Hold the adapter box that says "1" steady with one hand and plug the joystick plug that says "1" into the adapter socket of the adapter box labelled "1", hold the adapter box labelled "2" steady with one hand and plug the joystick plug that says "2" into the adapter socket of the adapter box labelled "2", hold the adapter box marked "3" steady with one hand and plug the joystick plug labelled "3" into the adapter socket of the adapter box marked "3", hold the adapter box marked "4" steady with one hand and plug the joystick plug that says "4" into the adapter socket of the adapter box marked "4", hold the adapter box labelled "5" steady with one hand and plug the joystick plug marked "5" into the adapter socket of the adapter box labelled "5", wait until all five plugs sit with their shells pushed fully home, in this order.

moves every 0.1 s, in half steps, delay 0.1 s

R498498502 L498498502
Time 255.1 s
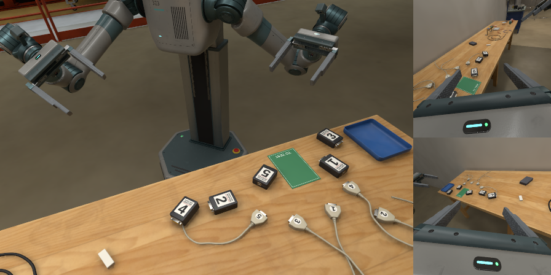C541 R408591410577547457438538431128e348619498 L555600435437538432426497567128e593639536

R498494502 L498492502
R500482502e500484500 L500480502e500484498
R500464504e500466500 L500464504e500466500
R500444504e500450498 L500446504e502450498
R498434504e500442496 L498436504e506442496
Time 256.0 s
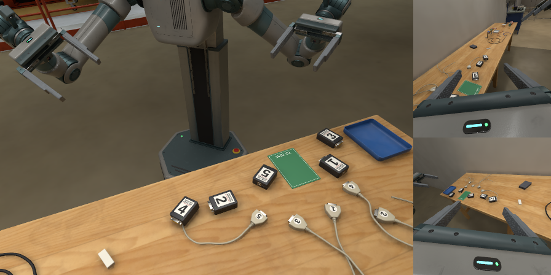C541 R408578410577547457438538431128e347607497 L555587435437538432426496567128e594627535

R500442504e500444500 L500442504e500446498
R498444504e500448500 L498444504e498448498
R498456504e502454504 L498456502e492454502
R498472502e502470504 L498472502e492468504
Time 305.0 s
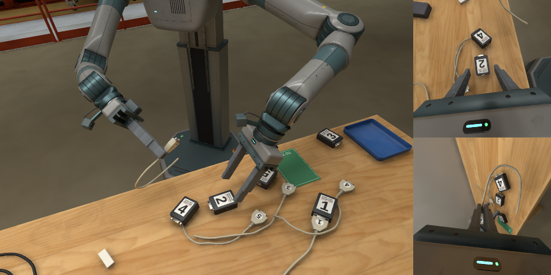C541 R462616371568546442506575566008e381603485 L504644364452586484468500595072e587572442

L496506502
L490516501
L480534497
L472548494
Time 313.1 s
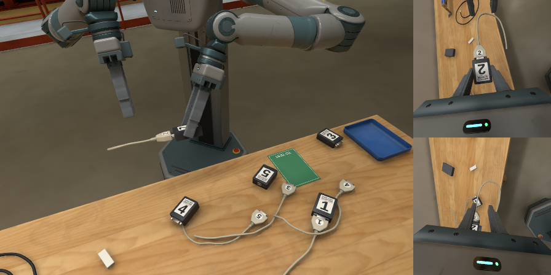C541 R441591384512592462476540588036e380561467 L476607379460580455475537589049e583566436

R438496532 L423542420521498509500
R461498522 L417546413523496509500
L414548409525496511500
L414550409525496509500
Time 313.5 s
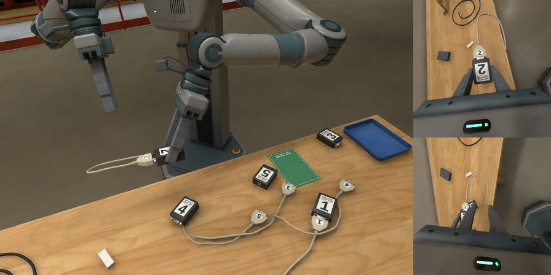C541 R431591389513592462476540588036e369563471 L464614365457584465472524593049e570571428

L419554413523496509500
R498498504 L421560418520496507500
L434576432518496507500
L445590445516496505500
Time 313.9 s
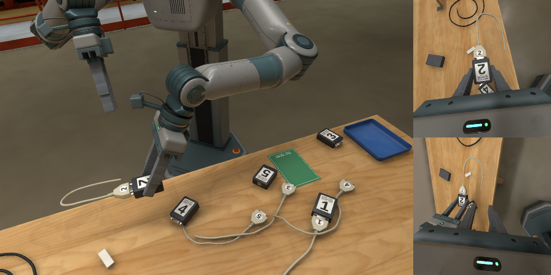C541 R430591389512592462476540588036e368563471 L451624350454586477469509595049e550576420

L462606462512496503500
L475614475508498504500
L485612487504498502500
L492600494
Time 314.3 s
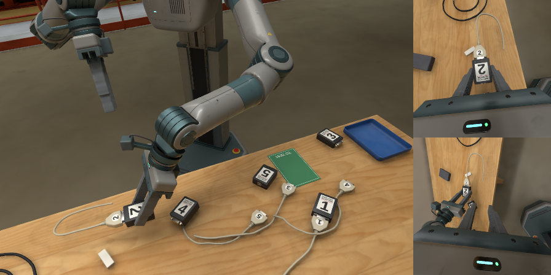C541 R430591389512592462476540588036e368563471 L444642343452586483468501595049e535582418

L496580500
L500558502
L500536504
L500518504
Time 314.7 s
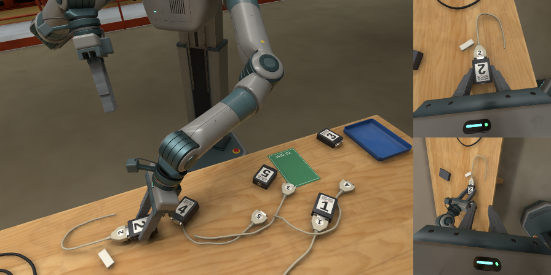C541 R430591389512592462476540588036e369563471 L444655343452586483468500595049e530588420

hold
L500500502500500500519
hold
hold
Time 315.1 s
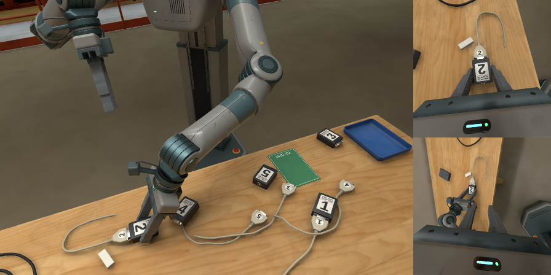C541 R430591389512592462476540588036e369563471 L444657343452586483468500595067e529589421

hold
hold
hold
hold
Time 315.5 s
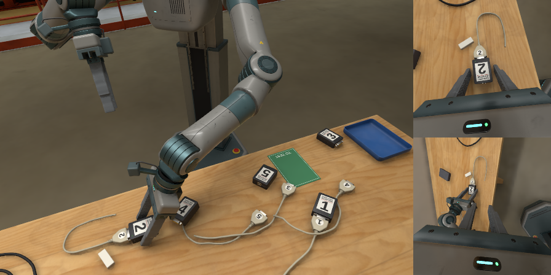C541 R430591389512592462476540588036e369563471 L444657342452586483468500595068e529589421

L502486504
L506472506
L519450509500498500500
L533432514500496500494
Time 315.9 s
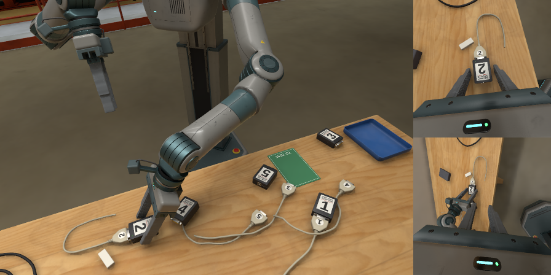C541 R430591389512592462476540588036e369563471 L444655343452586483468500595068e530588420

L555422521500492500500
L576422528500488500500
L596430534500484498500
L611440540500482498500
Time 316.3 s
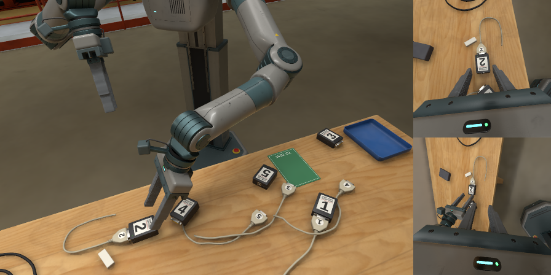C541 R430591389513592462475540588036e369563471 L454643346453586480463501593062e542584421

L619448543502480500500
L623456543502478500500
L625464543500476500500
L627474545500476500500
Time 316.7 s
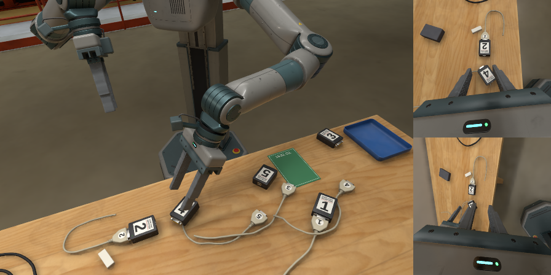C541 R431591389512592462475540588036e368563471 L473635352456586475452501587062e562579427

L629482545500476502500
L629490545500476502500
L629494545500476502500
L629496545498476502500
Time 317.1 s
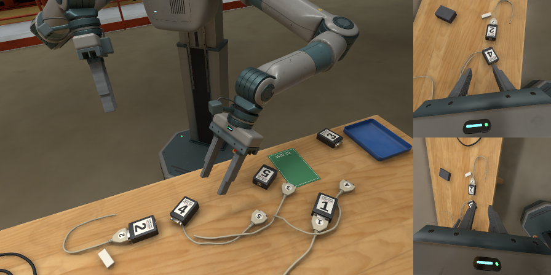C541 R431591389513592462475540588036e368563471 L495632359460586468440501580062e582573437

L629500545498476502500
L629508547498476502500
L627516545498478502500
L625526543498478502500
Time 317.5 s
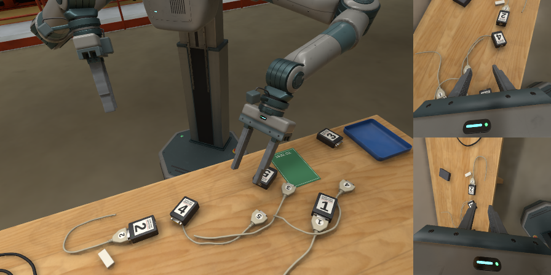C541 R431591389513592462475540588036e368563471 L516633367464585461429501570062e599562450

L623534543498478502500
L621540543498478502500
L613540539498480504500
L598536536498482504500
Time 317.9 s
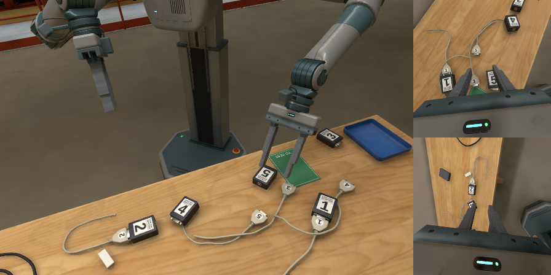C541 R430591389513592462475540588036e368563471 L537639373468584456420501561062e608548461

L576526528498486502500
L551518521498490500500
L529510512
hold
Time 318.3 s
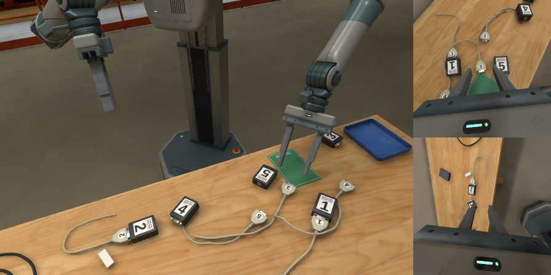C541 R430591389512592462475540588036e368563471 L549644377470583453416500554062e611540466

L502500504500498500500
hold
L498496504
hold
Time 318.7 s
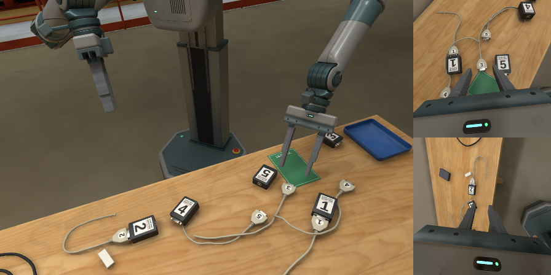C541 R430591389512592462476540588036e368563471 L550644378470583452415500553062e611539466

hold
L496504498
L494516492
L487534483498500500500
L484548475
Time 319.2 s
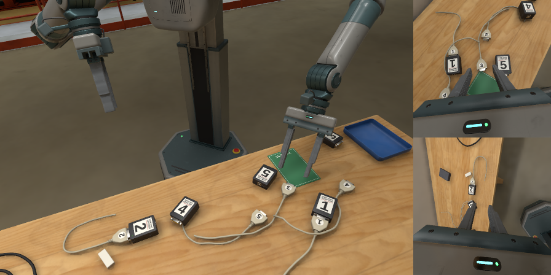C541 R430591389512592462475540588036e368563471 L549646377470583452416500554062e611540465

L482552471
L482550473498500502500
L485536481
L489522489
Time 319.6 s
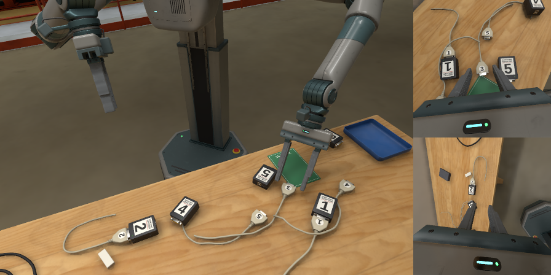C541 R430591389512592462475540588036e368563471 L547655372469582452416500554062e609550462

hold
hold
hold
L500498502500498498460
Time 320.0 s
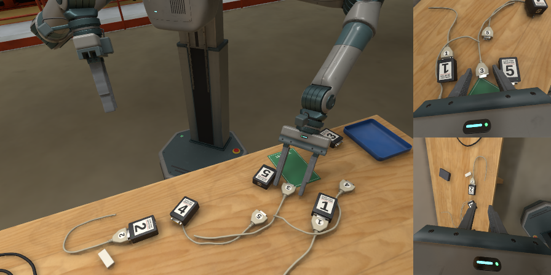C541 R430591389512592462475540588036e368563471 L546657370469582451416500554062e608553461

L500498502500500498460
L498498502500500500460
L498496504500500500490
R498498502500500500494 L498496504500500500490
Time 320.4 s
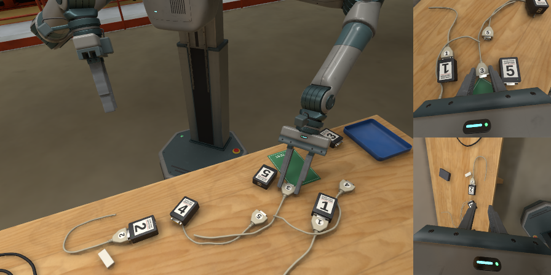C541 R430591389512592462476540588036e368563471 L546657370470582452416500554038e608554461

R502498502 L500490504498500500490
R506496500500498498500 L500482502
R514494497500498494500 L498466502
R520492495502496492500 L494448504500502498500
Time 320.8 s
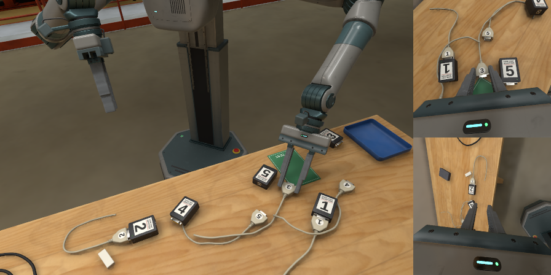C541 R431591389513592463475540588030e369563471 L546655370470582451415501553038e608553461

R526492492501494490500 L486424505498506498500
R529492490503494488500 L478406505496512496500
R531490488503494486500 L466390508494518494500
R533490488503494486500 L457382511492522492500
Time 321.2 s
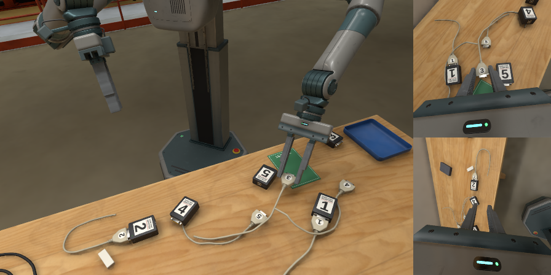C541 R435590387520591465475540588030e371563470 L544643371469582451418503557038e609547462

R531490488501492486500 L445380511490524493500
R531492488501492486500 L435386514490526493500
R529492490501494486500 L419398515490526493500
R529492490503494486500 L405408516490526493500
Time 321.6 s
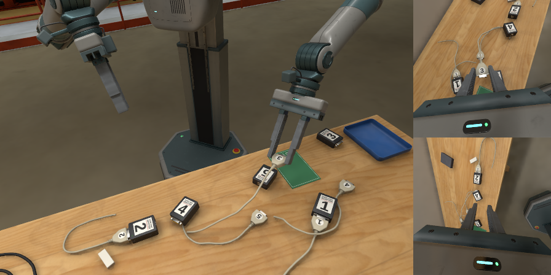C541 R441589384528590467475540588030e374563469 L535624372466580451426510567038e611540465

R529492490503494486500 L393420516490526493500
R527492490503494486500 L385426519488526493500
R523498491501494488500 L381434519488526493500
R522502493501496490500 L377442519488526493500e454570441
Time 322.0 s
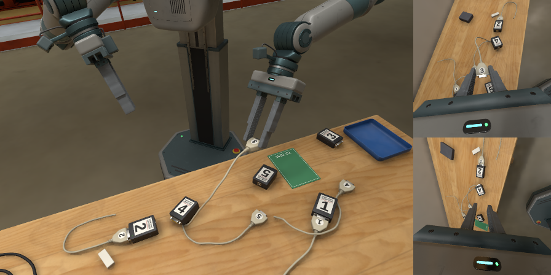C541 R446588382536588470475540588030e378562468 L517612374463579451438517576038e609545461

R518508495 L373452519487526491500
R516514495500498496500 L369462520485528491500
R512518495 L367472522483530491500
R510520495 L365478522483532491500
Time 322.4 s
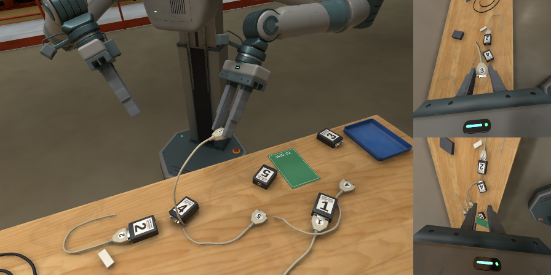C541 R449590381540587471475541588030e380563467 L496604377460578452451526583038e600557451

R510520495 L367482520483530491500
R510520495 L373488519483528491500
R510518495 L389494513486524493500
R508516498 L410500507488520495500
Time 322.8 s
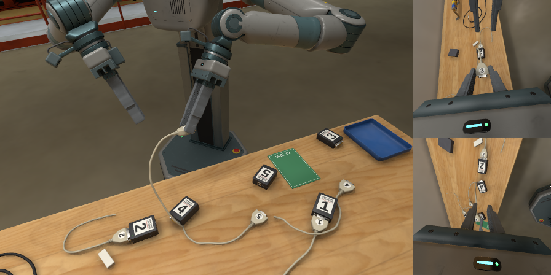C541 R451594379540587471474541588030e382565467 L475602379456576452468536587038e585568438

R506512500 L438504502492512496500
L464508500
R502502502 L482506501
hold
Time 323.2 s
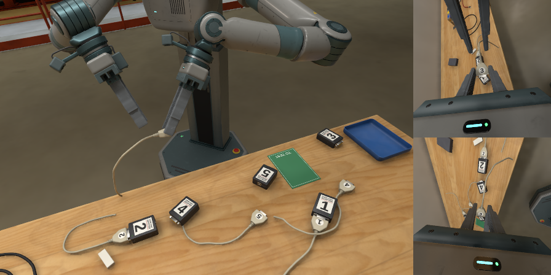C541 R452596379540587471474541588030e383566467 L465603379454575452474541588038e576574433

hold
hold
hold
hold
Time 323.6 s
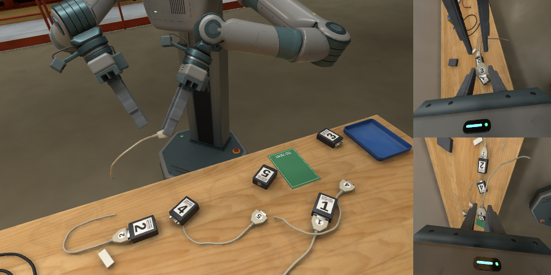C541 R452596379540587471474541588030e384566467 L465604379454575452475541588038e575575432

R498498504
hold
hold
R500502502
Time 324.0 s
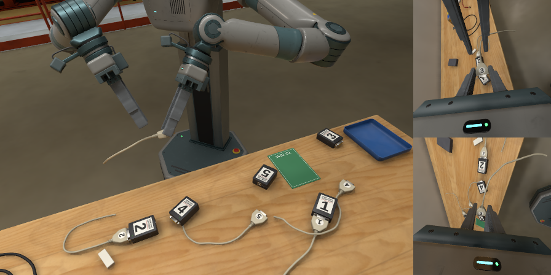C541 R452596379540587471474541588030e384566467 L465604379454575452475541588038e575575432

R502506500
R508516498 L498496502
R512526495500500498500
R516534493
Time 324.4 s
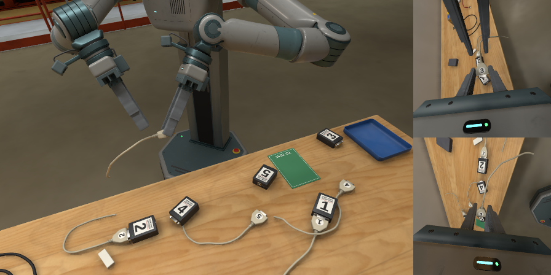C541 R453598378540587471475541588030e384567467 L465604379454575452474541588038e575575432

R518536493498498498500
R518532493498498498500
R514526495
R508518498
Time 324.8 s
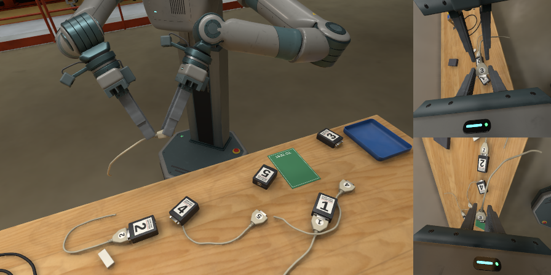C541 R455604376542586471474541587030e387569467 L464604379454575452474541588038e575575432

R504510500
hold
R500500502
hold
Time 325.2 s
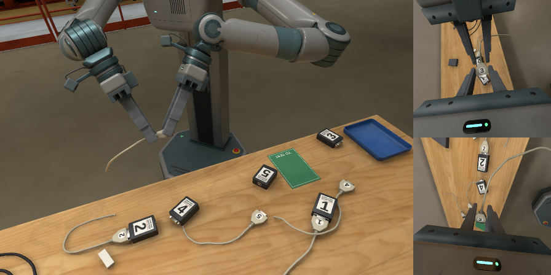C541 R456606376542586471474542587030e388570467 L464604379454575452474541588038e575575432

R500498502500500500470
hold
hold
R498496504
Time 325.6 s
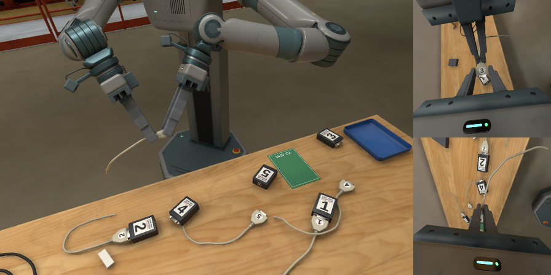C541 R457606376542586471474541587008e389570467 L464604379454575452474541588038e575575432

hold
hold
hold
hold
L500498504500500498524
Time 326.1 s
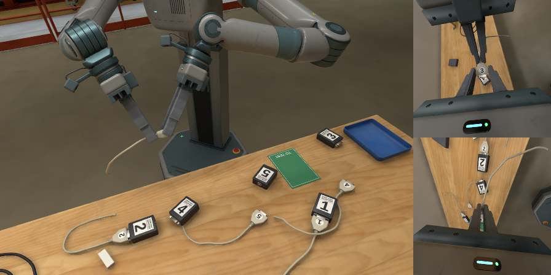C541 R456606376542586471474541587008e388570467 L464603379454574452474541588038e575575432

hold
hold
hold
L500494504
L504488508
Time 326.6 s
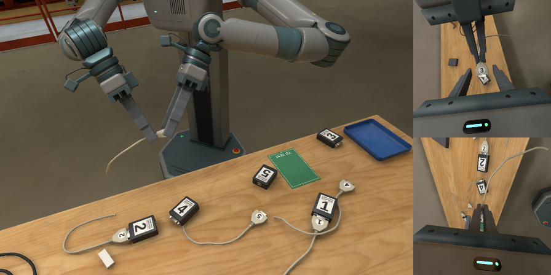C541 R456606376542586471474541587008e388570467 L464604379454575452475541588062e574574432

L515478515
L528464526
L546456537
L567454544502496502500
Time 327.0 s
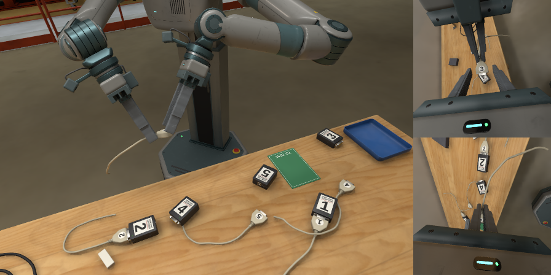C541 R456606376542586471474541587008e388570467 L466601381454575452475541588062e576573433

L585464547508490502510e581442547
L595482547512482503500
L599504544518474503500
L599524540522466505500
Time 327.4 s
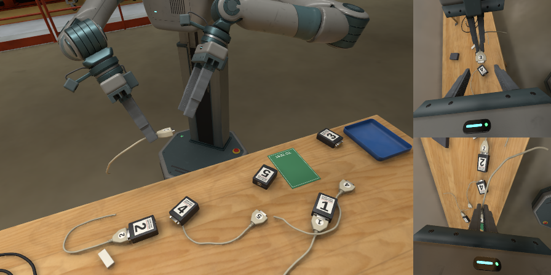C541 R456606376542586471474541587008e388570467 L479595388456576452470538587072e589564440

L596534536524460505500
L596540534524458507500
L596542534522456505500
L598542534522456505500
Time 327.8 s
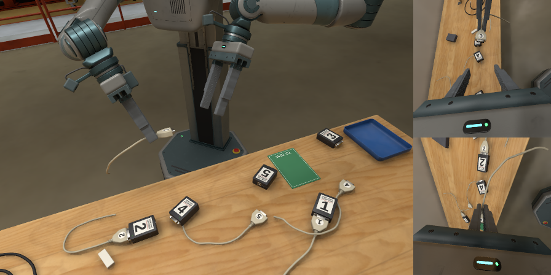C541 R456606376542586471474541587008e388570467 L495600394463580453451526583072e600555451

L598542534522454505500
L598542534520454505500
L596542534520454505500
L596542534518454503500
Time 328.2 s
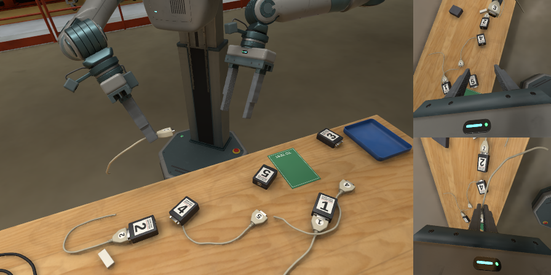C541 R456606376542586471474541587008e388570467 L512607399472585455430514570072e609543461

L596542534518452503500
L598542534516452503500
L598540534514452503500
L598540534512452503500
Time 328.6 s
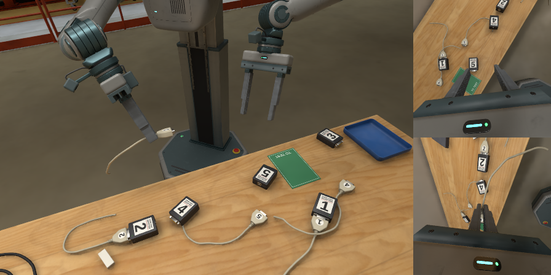C541 R456606376542586471474541587008e388570467 L528615404482589458413506550072e613532470

L598540534512452501500
L596540534512450501500
L596542534510450501500
L598542536510450501500
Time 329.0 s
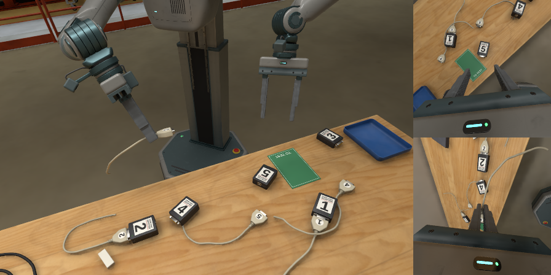C541 R456606376542586471474541587008e388570467 L544622410491592461403501524072e614522477

L598542536508450502500
L598540536506450500500
L596540534504450500500
L596540534504450500500
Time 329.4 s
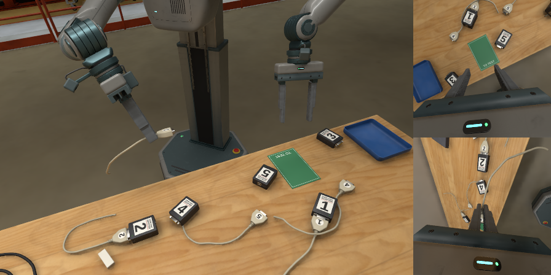C541 R456606376542586471474541587008e388570467 L560629415501593464400499495072e615517481

L598540534504450500500
L598540534502450498500
L592538535502452498500
L584534531500456498500
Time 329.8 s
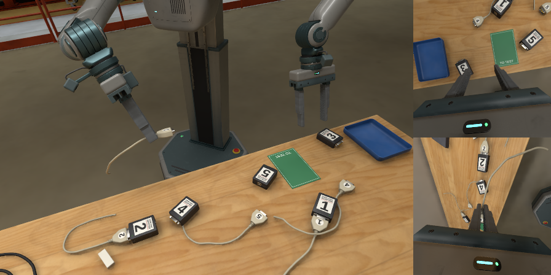C541 R456606376542586471474541587008e388570467 L577636421510594468406499467072e616515485

L570526526500464498500
L551518521500474498500
L533510514500482498500
hold
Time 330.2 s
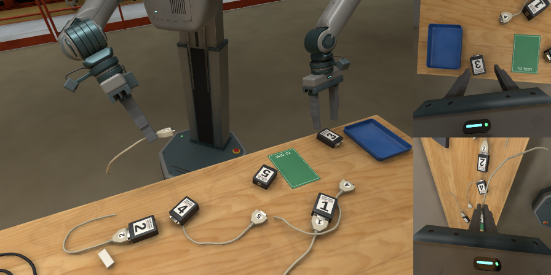C541 R456606376542586471474541587008e388570467 L589642425518594471415500447072e616515486

hold
hold
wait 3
L498498502
hold
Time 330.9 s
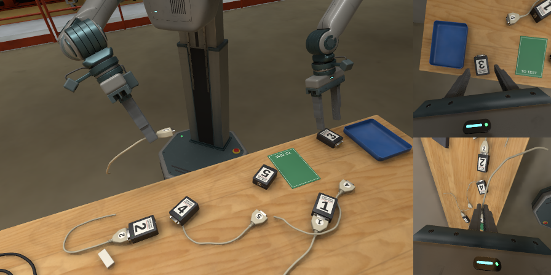C541 R456606376542586471474541587008e388570467 L591643426520594472418500443072e616516487

hold
L500508502
L502520498
L506540494
L509554489
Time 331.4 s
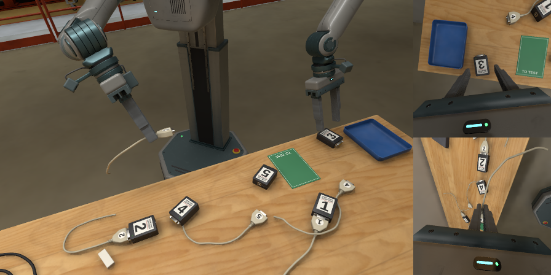C541 R456606376542586471474541587008e388570467 L591645425520594472418500443072e616517486

L511562489
L511560487
L508544492
L504528496
